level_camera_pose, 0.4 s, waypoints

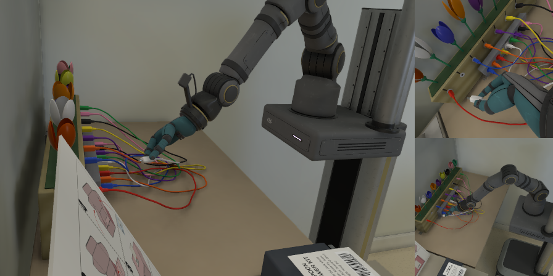R -86 286 674, -29 37 -88, -65 61 46, 1, tips 14 30 104, 13 49 105, 6 38 53. Base. Camera 413, 3 33 94, 100 -10 0
R479571418471537412435561546001t500500500i500500500m500500500 B500500500

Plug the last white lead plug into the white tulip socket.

R463574414450539422465573559000t503520492i504479491
